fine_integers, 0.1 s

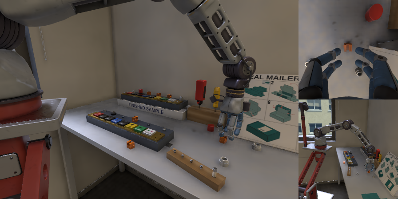R 128 -687 48, 1 0 -100, 31 -95 1, 35, tips 18 -25 146, 18 26 147, -18 26 146, -18 -26 146. Camera -221 -188 324, 88 -39 -25, -41 -91 -1
12804,-68719,4847,30984,4847,97,3512,1786,-2527,14607,1842,2585,14656,-1842,2610,14633,-1842,-2573,14642

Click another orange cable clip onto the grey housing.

12802,-68709,3490,30990,4849,100,3502,1790,-2487,14559,1842,2562,14664,-1842,2576,14639,-1842,-2593,14642
